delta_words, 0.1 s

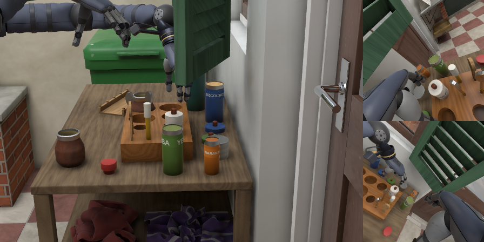R -196 239 1197, 0 100 0, 100 0 2, 96, tips 15 -12 123, 21 106 124, 4 106 125, -13 107 122, -28 104 102. L -22 420 1364, -1 100 -1, -41 0 91, 83, tips 15 2 124, 24 -95 126, 6 -95 126, -10 -41 65, -22 -40 58. Base. Camera 1321, -1 35 94, 100 1 0

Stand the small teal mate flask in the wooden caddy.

R away 1 tipaway 0t500500500 L right 11 up 16 away 58 ccw 11 open 1t500500500i500500500m500500500r500500500l501500501 B500500500
